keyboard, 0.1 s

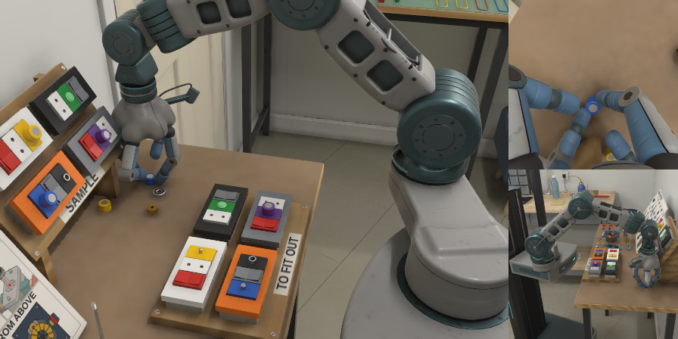R -190 582 801, 0 100 -1, -23 -1 -97, 48, tips 0 -33 129, 18 0 160, 0 34 127, -18 0 160. Base. Camera 1453, 0 58 81, 100 0 0

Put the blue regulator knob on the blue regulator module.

> d5 r8 s1
